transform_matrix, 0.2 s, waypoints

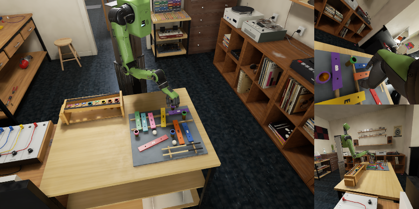R 549 -199 129, 16 -22 -96, 97 20 12, 25, tips 15 19 124, 15 74 126, 6 43 74, -10 40 66. Base. Camera 1120 -908 981, -52 52 -68, 73 69 -3
matrix: -0.166 0.973 0.160 0.549 0.956 0.199 -0.217 -0.199 -0.243 0.117 -0.963 0.129; gripper: 0.025; thumb: 0.015 0.019 0.124; index: 0.015 0.074 0.126; middle: 0.006 0.043 0.074; ring: -0.010 0.040 0.066
base: 0.000 0.000 0.000

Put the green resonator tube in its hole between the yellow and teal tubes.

matrix: -0.109 0.990 0.087 0.578 0.986 0.119 -0.120 -0.177 -0.129 0.072 -0.989 0.115; ring: -0.010 0.040 0.065
